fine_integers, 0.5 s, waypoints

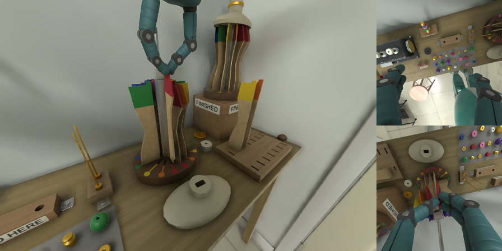R 451 -75 1047, 16 14 -98, -17 98 11, 0, tips 0 -8 145, 12 7 146, -12 7 146. L 340 322 1126, 1 0 -100, 0 -100 0, 126, tips 0 75 145, 12 -74 147, -12 -74 147. Base. Head -19 27. Camera 194 -29 1052, 84 -29 -45, -32 -95 0
45083,-7550,104656,-2337,29519,1900,0,0,-796,14464,1152,696,14597,-1152,712,14586,34020,32236,112637,31368,29,159,12610,0,7514,14544,1151,-7407,14654,-1152,-7407,14654,0,0,0,-3303,4712

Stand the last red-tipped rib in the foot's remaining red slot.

46118,-7213,103616,-1517,29443,1884,0,0,1095,13464,1151,-887,13820,-1151,-847,13817,33999,32201,112652,31366,29,158,12610,0,7514,14544,1151,-7407,14654,-1151,-7407,14654,-6,-12,0,-3288,4692
